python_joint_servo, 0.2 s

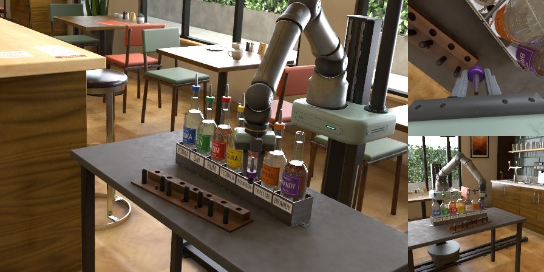R joints -18 50 2 86 -3 43 -31, 599 203 155, 1 0 -100, -79 61 0, 29. Torso joints 589. Base. Camera 1641 1233 749, -60 -73 -32, -78 62 6
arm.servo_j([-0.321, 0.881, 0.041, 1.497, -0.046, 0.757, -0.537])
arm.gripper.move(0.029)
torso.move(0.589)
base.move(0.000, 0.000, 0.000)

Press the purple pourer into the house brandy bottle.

arm.servo_j([-0.343, 0.776, 0.046, 1.550, -0.044, 0.815, -0.511])
arm.gripper.move(0.019)
